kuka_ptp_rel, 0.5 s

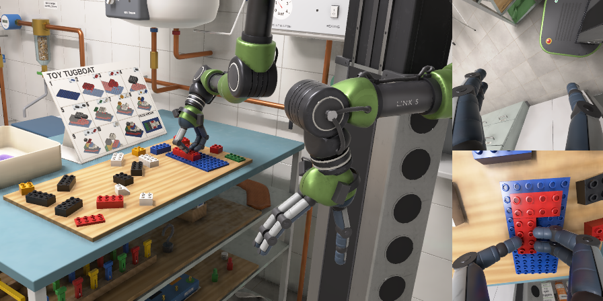R joints 86 0 84 36 -104 63, 166 -554 36, 1 1 -100, -83 -55 -1, 16, tips 0 -17 127, 12 16 130, -12 16 129. L joints 1 -50 136 0 -110 -1, 148 222 140, 28 0 -96, -96 0 -28, 126, tips 0 75 145, 12 -74 147, -12 -74 147. Torso joints 724. Base. Camera 470 819 529, -28 -90 -32, -96 28 5

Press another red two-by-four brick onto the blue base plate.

R: PTP_REL {A1 0.27, A2 1.07, A3 0.88, A4 0.54, A5 -1.23, A6 1.83}
R: GRIP(20.1)
R: SET_thumb({thumb_x 0.0, thumb_y -0.2, thumb_z 0.9})
R: SET_index({index_x 0.0, index_y 1.1, index_z 0.0})
R: SET_middle({middle_x 0.0, middle_y 1.2, middle_z 1.0})
L: PTP_REL {A1 -0.17, A2 0.02, A3 -0.10, A4 0.06, A5 0.07, A6 0.19}
